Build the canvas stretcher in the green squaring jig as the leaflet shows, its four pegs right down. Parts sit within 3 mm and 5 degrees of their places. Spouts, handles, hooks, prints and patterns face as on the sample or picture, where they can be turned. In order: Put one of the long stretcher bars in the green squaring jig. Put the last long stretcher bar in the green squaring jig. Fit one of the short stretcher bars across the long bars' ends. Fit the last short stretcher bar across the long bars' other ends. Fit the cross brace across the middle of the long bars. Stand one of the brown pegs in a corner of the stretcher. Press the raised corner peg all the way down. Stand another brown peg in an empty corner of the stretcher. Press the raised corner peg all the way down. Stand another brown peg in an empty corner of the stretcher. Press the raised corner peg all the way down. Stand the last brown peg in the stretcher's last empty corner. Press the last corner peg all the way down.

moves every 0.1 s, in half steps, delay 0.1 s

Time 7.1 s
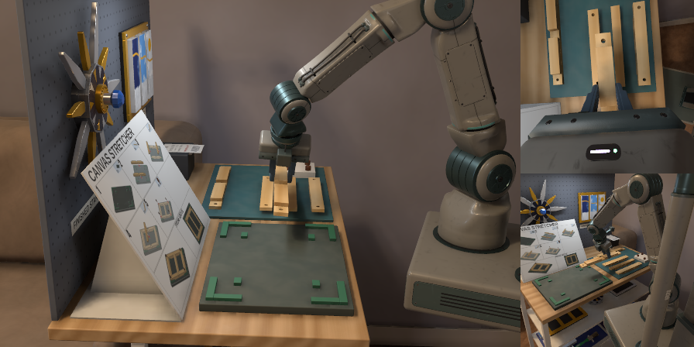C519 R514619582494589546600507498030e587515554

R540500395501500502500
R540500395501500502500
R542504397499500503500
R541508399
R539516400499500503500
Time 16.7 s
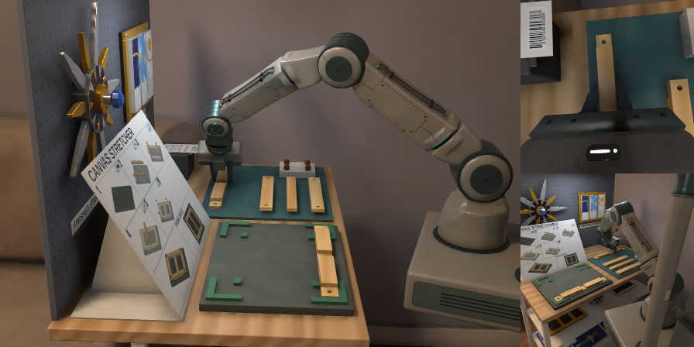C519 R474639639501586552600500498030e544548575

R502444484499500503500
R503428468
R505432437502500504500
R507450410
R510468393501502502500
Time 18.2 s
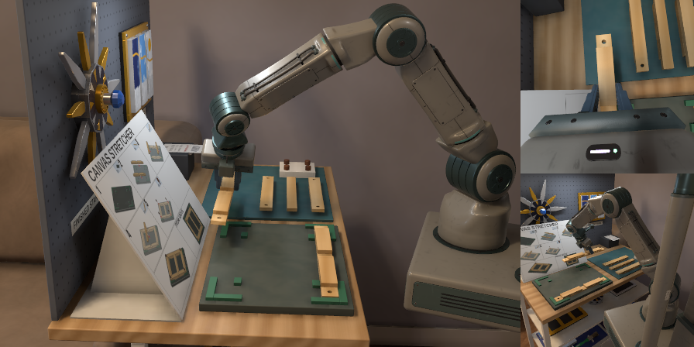C519 R482621572495585552600508497030e564531543

R510508389499500503500
R509516391499500503500
R507524396500500504500
R508536418
R505544441499500503500
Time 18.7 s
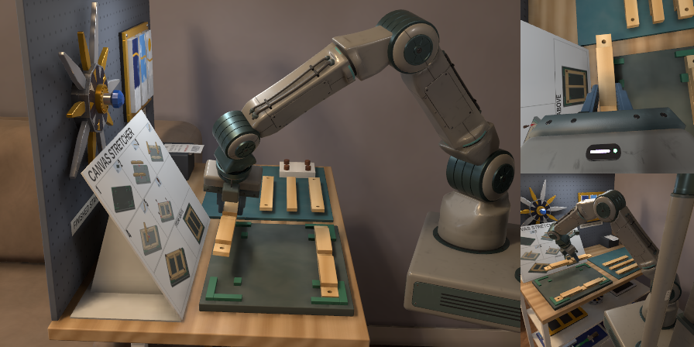C519 R486624543492585552599511497030e566533532

R502540471
R502530488
R502518499
R500508500
hold
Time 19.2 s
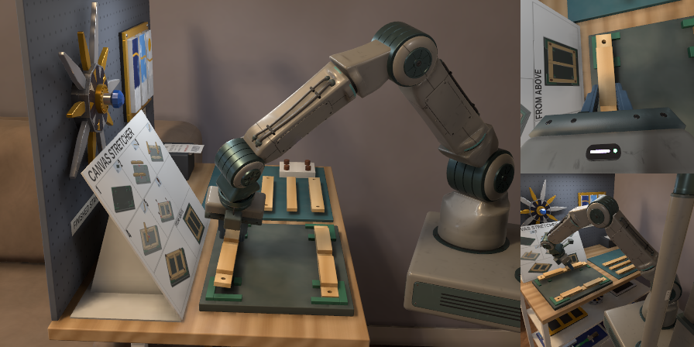C519 R487633535491585551599512497030e564537527

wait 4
R501500502
R501502502501498502500
R500510500
R500518500
R500514500
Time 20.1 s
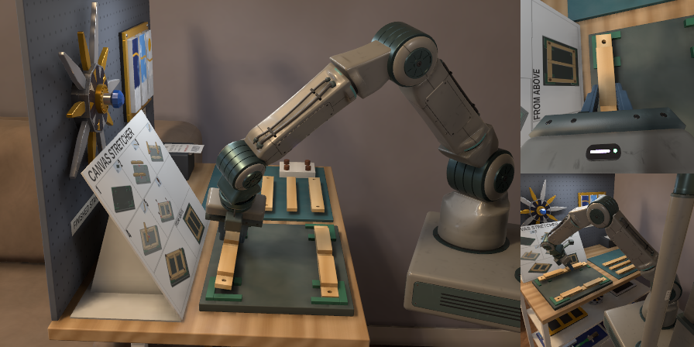C519 R487634535490585552599513498030e564537526

R503506501
R503502501499500494500
R500504500499500487500
R498506501497500484500
R498506501497500484500
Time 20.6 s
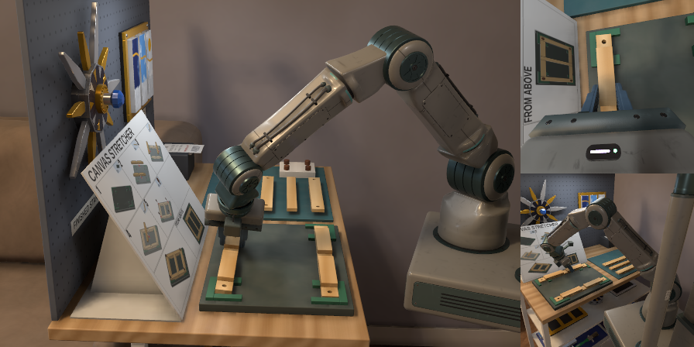C519 R487637535494585552600508498030e561539526

R498504501500500489500
R498504501
hold
hold
R500502500500500500517
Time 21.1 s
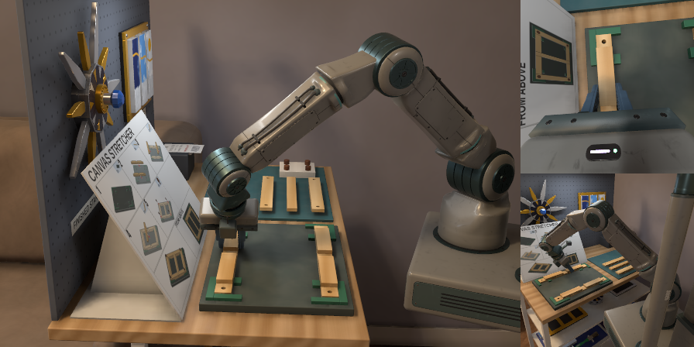C519 R487638535501586551600500498030e558542527

hold
hold
hold
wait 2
R500486500500500500504
R502472504
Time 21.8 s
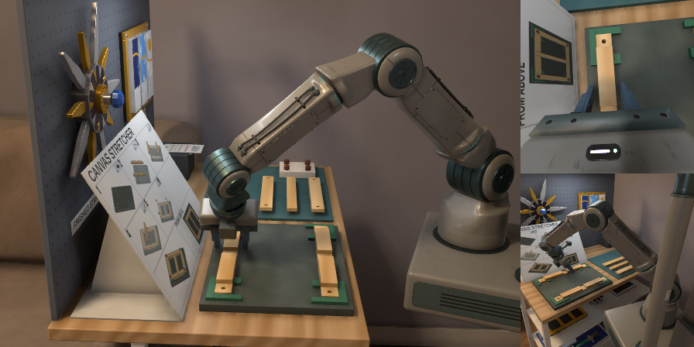C519 R487638535501586551600500498047e558542527

R504450514498500501500e521474508
R506434530
R514438557498500501500
R519454583
R523470599497500499500
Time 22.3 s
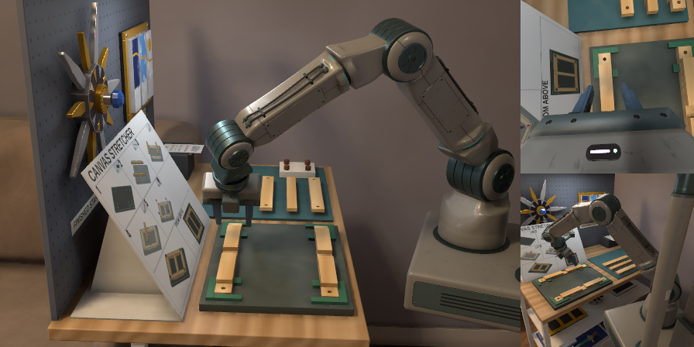C519 R488625541500586550600501498051e563535532

R525482603
R526490604497500499500
R525496603
R525498603498500501500
R525500603498500501500
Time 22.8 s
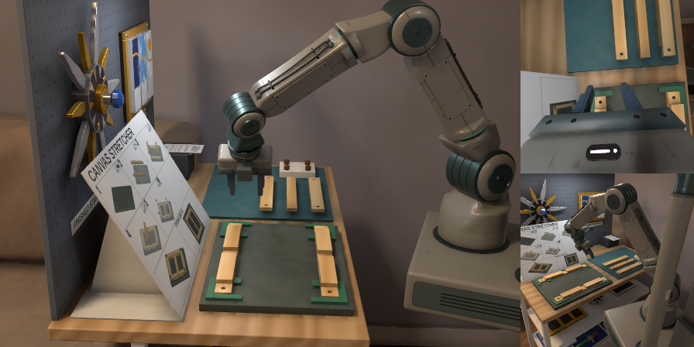C519 R494620569501587548600500498051e569526545

R524500605498500501500
R524500605497500499500
R525504603e505494533
R525508603498500501500e502496530
R524514601498500501500
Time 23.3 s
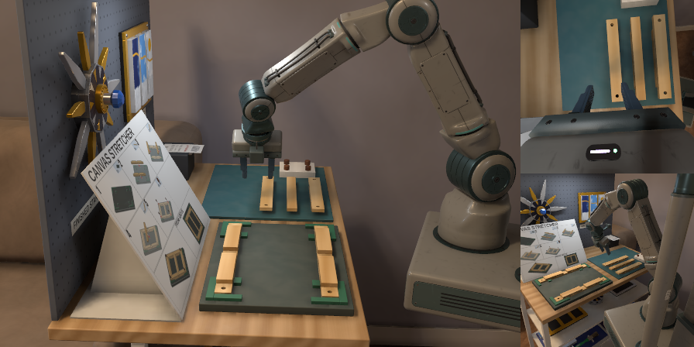C519 R499621597501589547600500498051e572522556

R522518595
R519528574497500499500
R513534551
R508534527
R502526510
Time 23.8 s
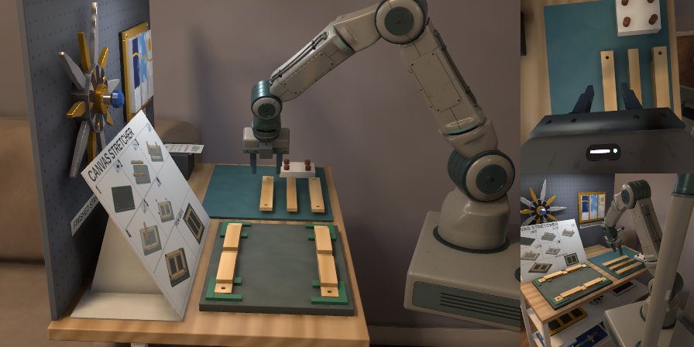C519 R504627619501589545600500498051e569524564

R501514502
R500508500
hold
hold
hold
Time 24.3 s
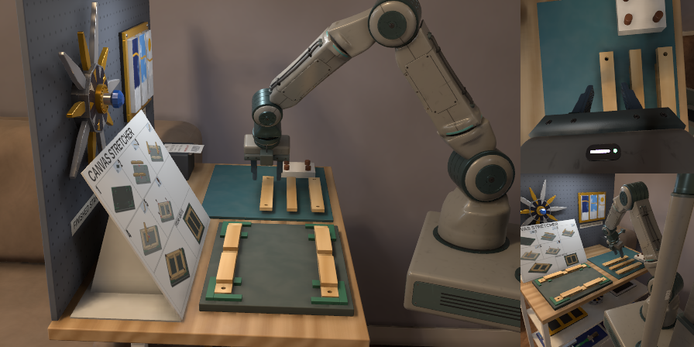C519 R504631620501589545600500498051e567525565

R500508500
R503520501498500501500
R503528501
R503530501
R502528499501502502500
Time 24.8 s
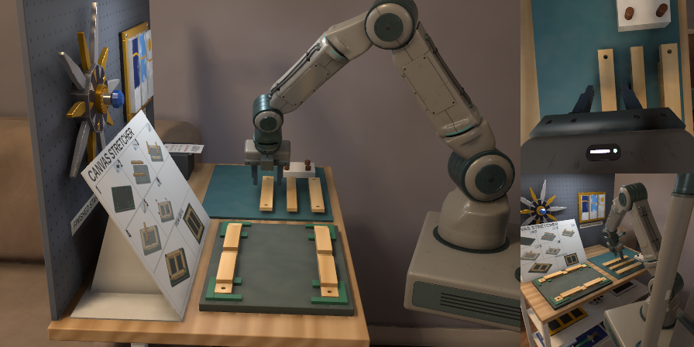C519 R505635620501590544600500498051e565526565

R500522500
R500512500500500500500
hold
hold
R500500500
hold
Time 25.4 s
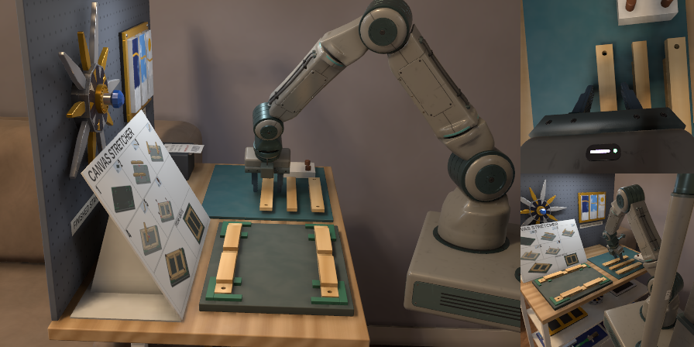C519 R505640620501590544600501497051e563528565

hold
R500500500500500500460
R500500500500500500460
R500500500500500500460
R500500500500500500490
R500500500500500500490
R500500500500500500490
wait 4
R500488500
R500474500500498500500
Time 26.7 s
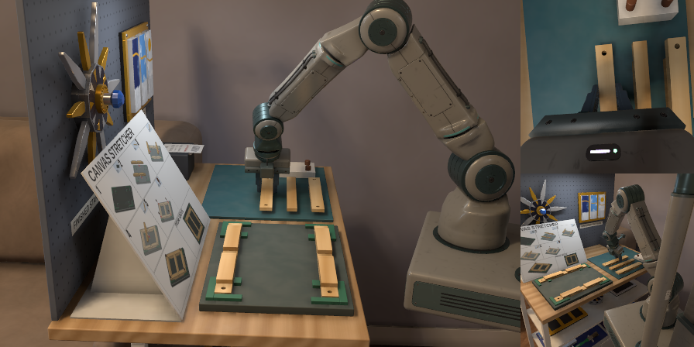C519 R505639620501590544600501497030e563528565

R499458498496490502500
R498450495495480504500
R498450486493472505500
R496456476492466506500
R494464470492464506500
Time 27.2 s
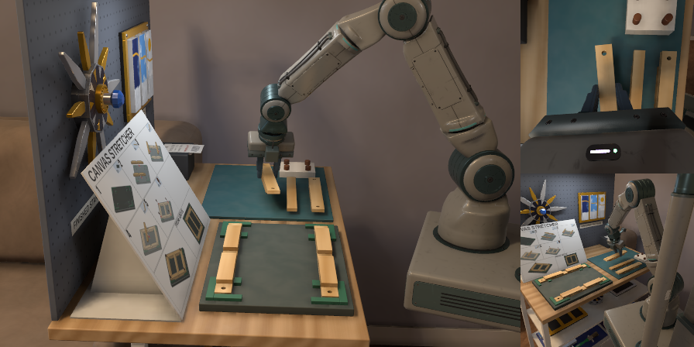C519 R504628618491591540599503514030e572522567

R496470465493464505500
R495474459493464505500
R495478454493464505500
R495482450496464506500
R498488444498464505500
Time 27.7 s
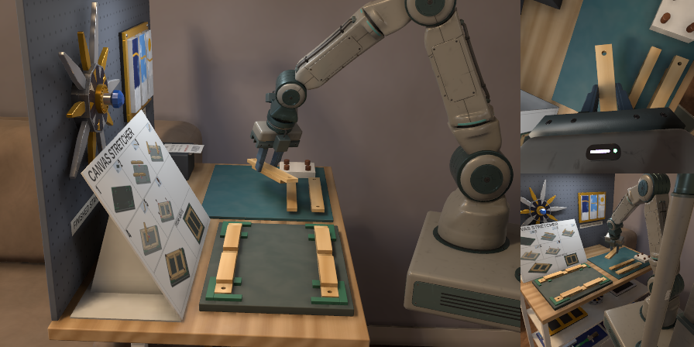C519 R503621607475592529589510545030e585516569

R497490438497462503500
R495492434497462503500
R497496427498464505500
R498498420498464505500
R499500418500462504500
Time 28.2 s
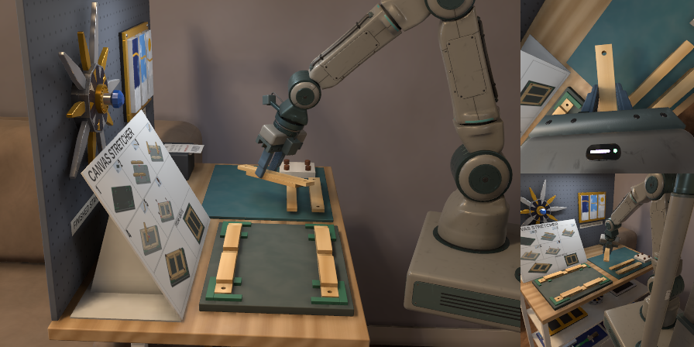C519 R503619589463591517567514572030e593513568

R498502420500464504500
R499506422502464504500
R498510426502462504500
R500514435502462504500
R499518444501464502500
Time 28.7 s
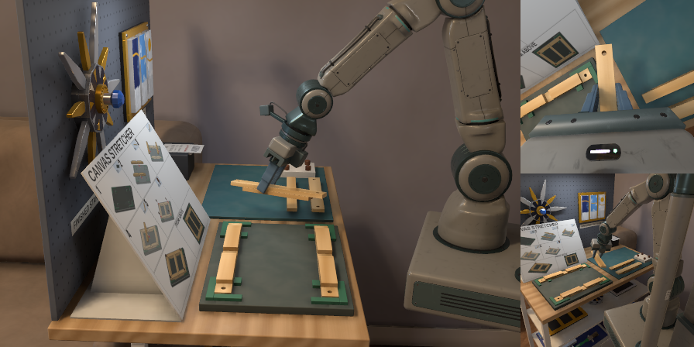C519 R503620569456590504538515591030e597512567

R498522451501464502500
R499526459502466504500
R501530471502470504500
R501528482501476502500
R500524491500486500500
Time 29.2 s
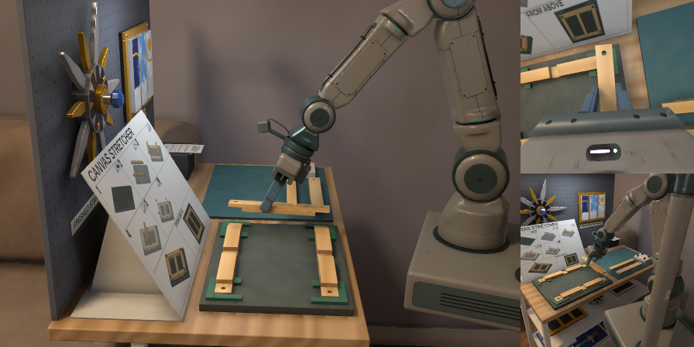C519 R503627558454588492508514599030e593513569

R500520496500492500500
R499512498e489506516
R499506503e495504513
Re498502505
hold
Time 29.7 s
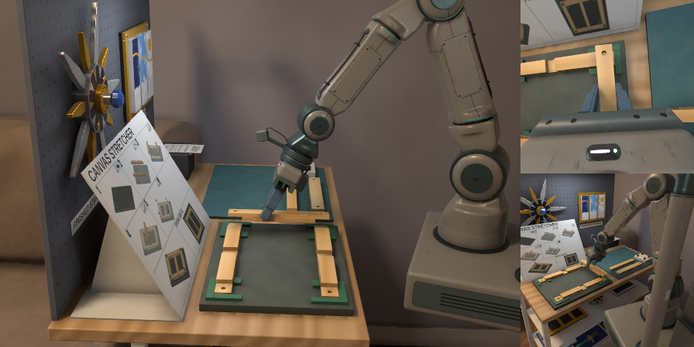C519 R503631557455589489503513599030e589515574

hold
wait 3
R500506500502500499500
R499512503
R498516501
R501516502
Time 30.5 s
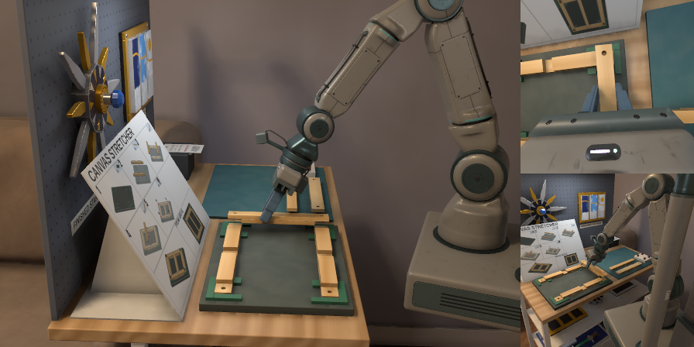C519 R503633558455589490503513599030e588515573

R502516499
R500516500504500500500e487504495
R500514500511500500500
R502512499517500499500
R502506499519500498500
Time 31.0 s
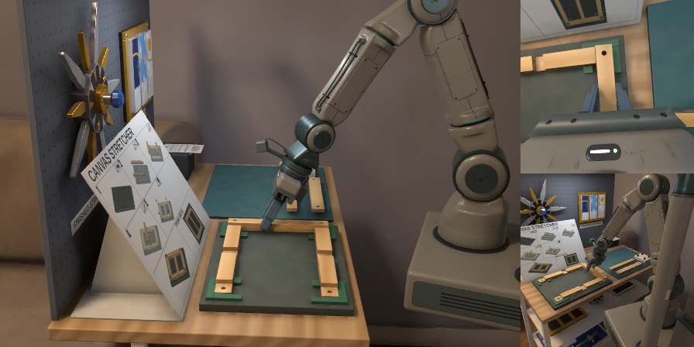C519 R503637558455589495503508600030e584516571

R500502500513500499500
R498502501
hold
hold
R500502500500500500517
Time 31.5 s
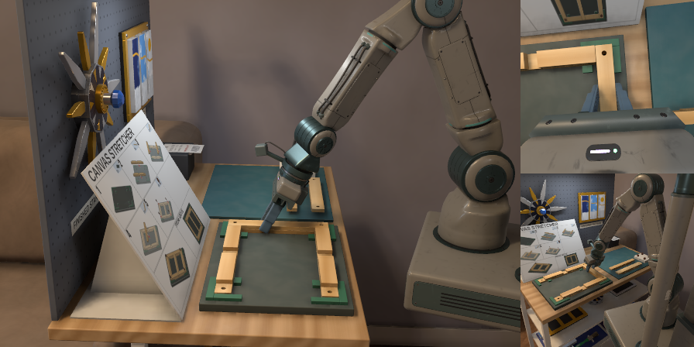C519 R503638557455589501503500600029e584516562

hold
hold
hold
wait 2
R500488500500500500504
R501474502500502500500
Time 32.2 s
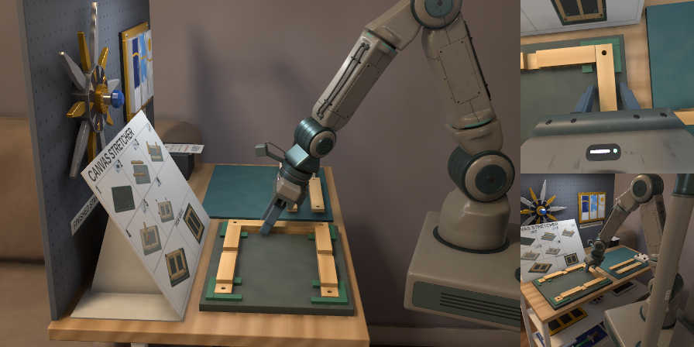C519 R503638557455589501503500600047e583516562

R502460505498510501500
R504452509496520500500
R510454518496530500500
R515462530493536499500
R520472537493536499500
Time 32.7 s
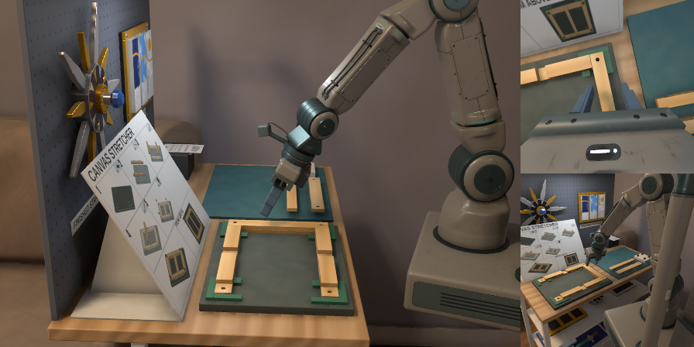C519 R504627560456590506520503598051e592513563

R522476545495536498500
R526482550495536498500
R528486555496538500500
R533490562497538499500
R536490563497538497500
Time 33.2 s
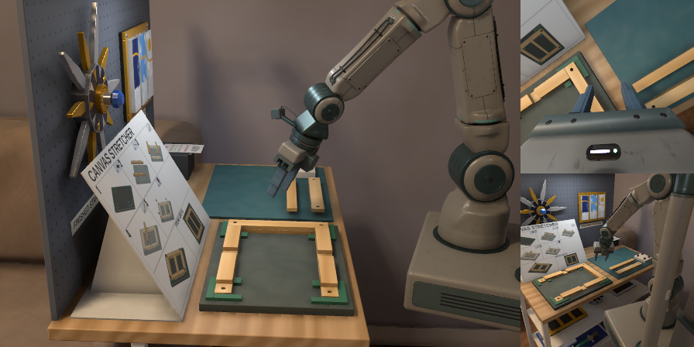C519 R511622574461591515552508585051e600511564

R539494570497538497500
R541498574498536496500
R543500577498536496500
R543502577501536497500
R542504576501538497500
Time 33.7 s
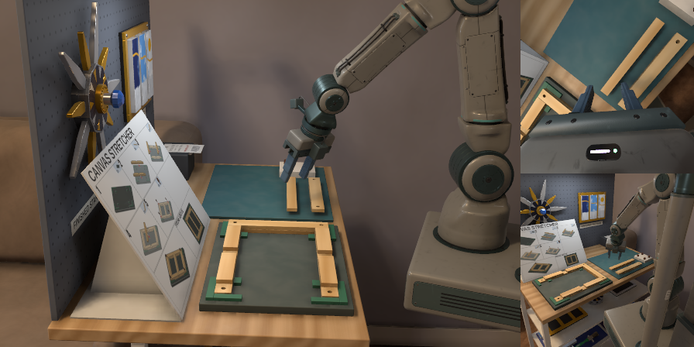C519 R521621593470592525578508562051e605510566

R539504570501538497500
R536506563503538497500
R533510555505536496500
R531514550505536496500
R526516545505536496500
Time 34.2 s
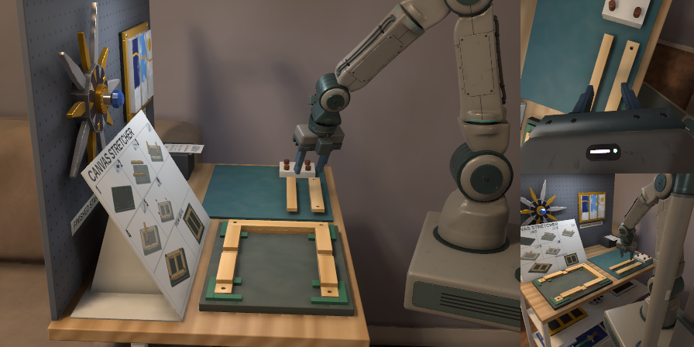C519 R530623611483592535595505532051e603510568

R523518538507536495500
R518522531507534497500
R513522520507530497500
R509520511505522498500
R504518505504514498500
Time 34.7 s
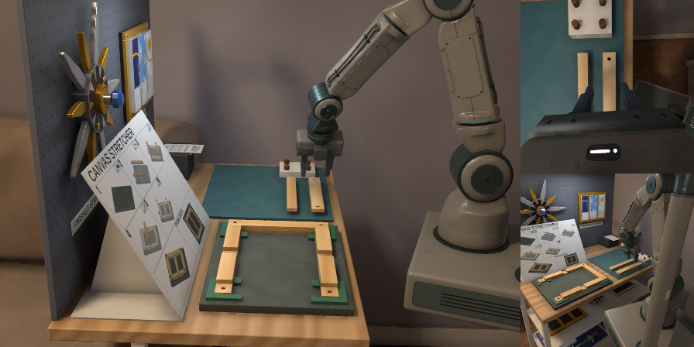C519 R535628619498590543600501502051e594513569

R503516503502508499500
R500512500
R500506500
R500502500
hold
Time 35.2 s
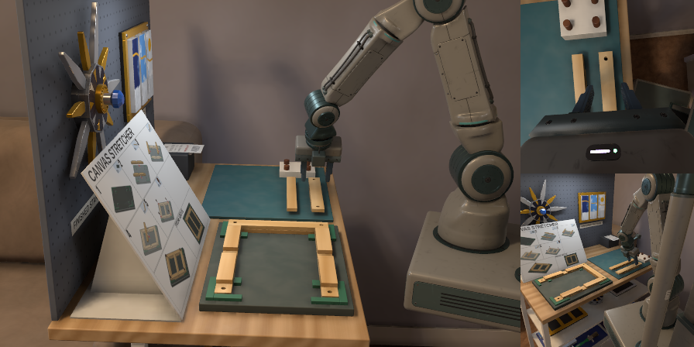C519 R536631620501590544600500497051e590514569

hold
R500510500
R501520502
R501528502
R500528500
R502526499
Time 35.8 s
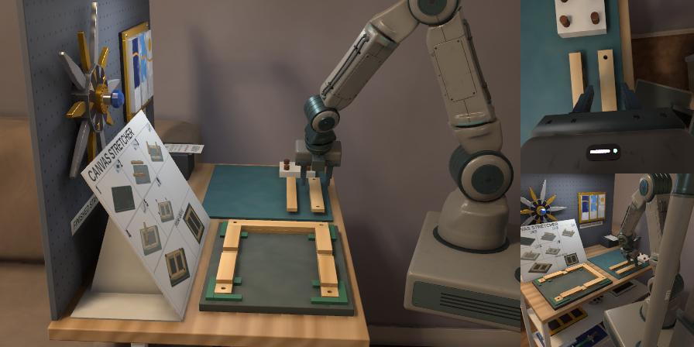C519 R536635620501590544600500497051e586515569

R502520499
R500510500
R498504501
hold
hold
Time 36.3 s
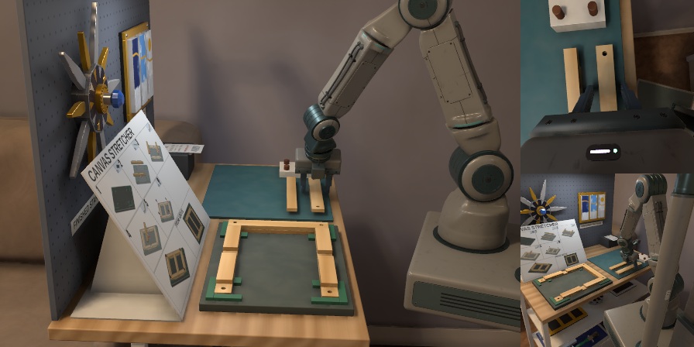C519 R536639620501590544600500497051e583517569

hold
R502500499500500500460
R500500500500500500460
R500500500500500500460
R500500500500500500490
R500500500500500500490
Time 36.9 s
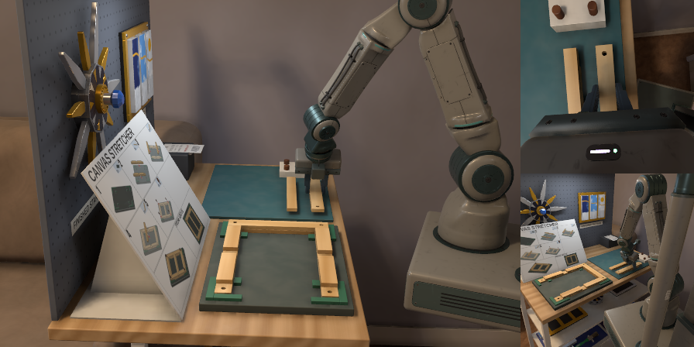C519 R536639620501590544600500497029e582517569

R500500500500500500490
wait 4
R500486500
R499470498498498501500
R497448493496490502500
R494434481495480502500
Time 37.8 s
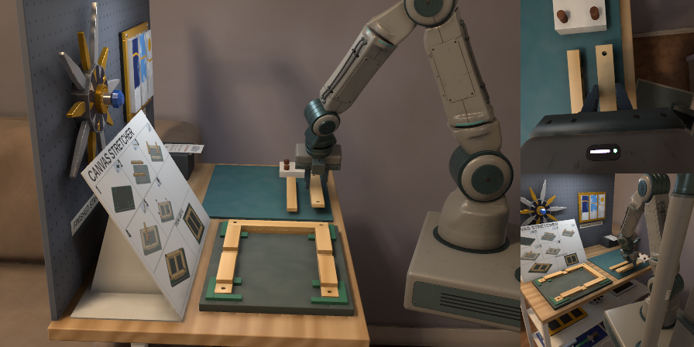C519 R536635619500590544600501499029e585516569

R486434458493470503500
R478444435493464503500
R471460414493462503500
R468472403493464503500
R465482395495466502500
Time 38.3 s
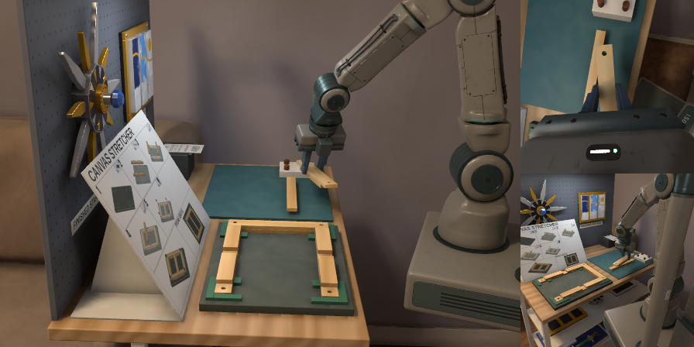C519 R531621603486592536596504528029e604510567

R466490393495468504500
R468496392497466503500
R468498392499464503500
R465500391499464503500
R465500391500462504500
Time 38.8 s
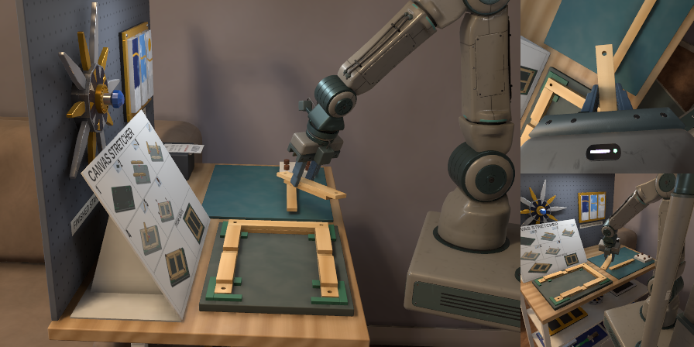C519 R523619574473592527582507557029e608510563

R466500393502462504500
R468500392503462503500
R468500392505462502500
R469500394507464501500
R467500394507466501500
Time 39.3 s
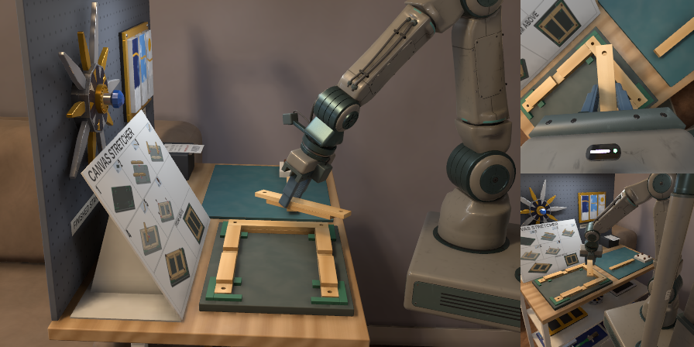C519 R515619545463591519557506582029e602511559

R469500394506466499500
R468500392508468499500
R469500394509472500500
R469504394507476501500
R471508395506476499500
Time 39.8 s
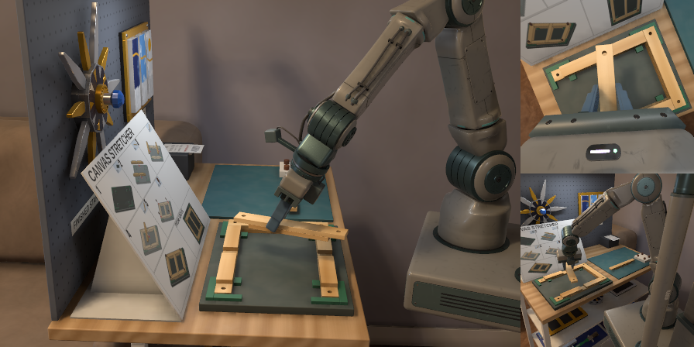C519 R507619516458590515532499595029e590515551

R470518397510474498500
R472528405510472498500
R479536426510472498500e458534455
R488540453508476499500
R494536476506484499500
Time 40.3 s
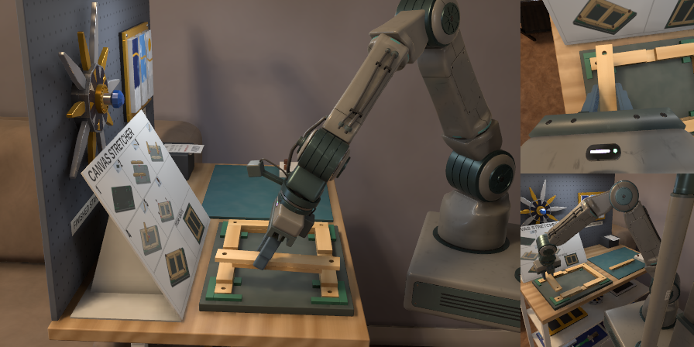C519 R501626492457589513508490599029e577523539

R497526493
R500514500500498500500
R501508502
hold
hold
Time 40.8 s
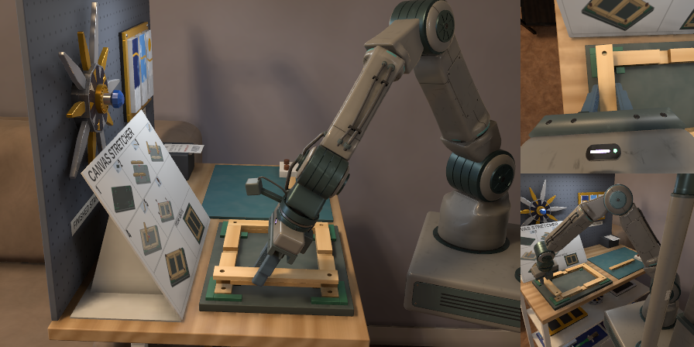C519 R501631490456589512503488599029e573526536

hold
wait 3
R503506501
R504512500502498499500
R504516498
R502516499500500500500
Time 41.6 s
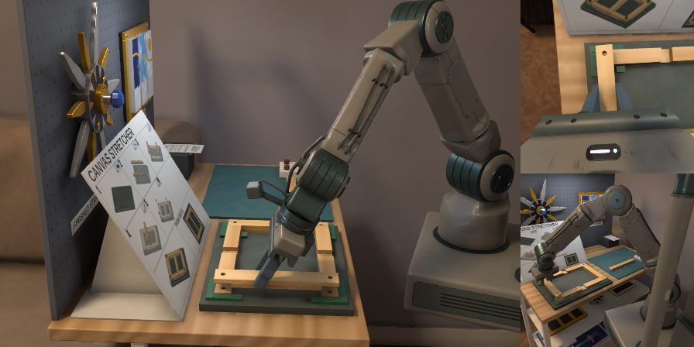C519 R501633490456589512502487599029e573527535

R500516500
R500514500496500500500
R502512499485500500500
R503510501477500501500
R501506502483500501500
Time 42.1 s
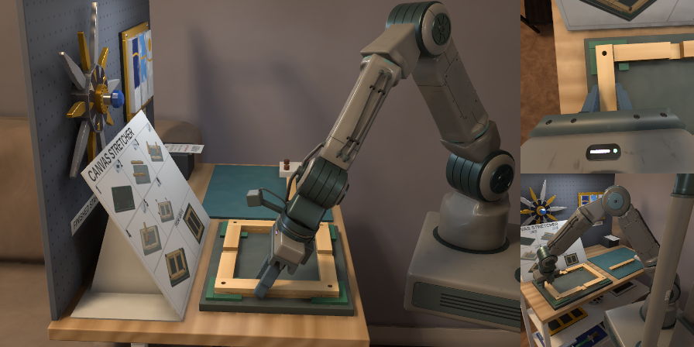C519 R501637490456590506503494600029e572527535

R500506500
hold
hold
R500500500500500500500
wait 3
R500500500500500500517
hold
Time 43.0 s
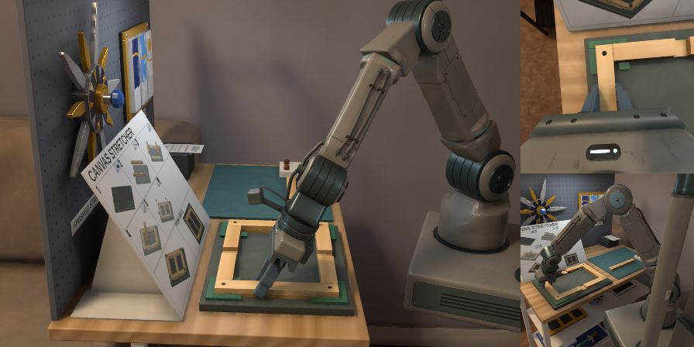C519 R501637490456590501503500600029e572526537

hold
hold
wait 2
R501488502
R502474504500502500497
R501452513496510502500
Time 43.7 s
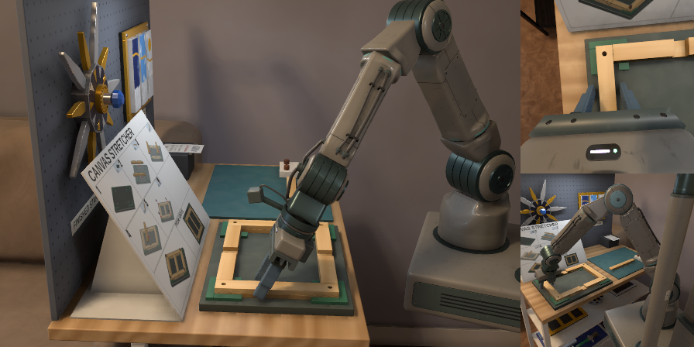C519 R501636490456590501503500600046e573526537

R503438527494520501500
R510440557491528500500
R513454586491532500500
R516470602491532500500
R518480606494530501500
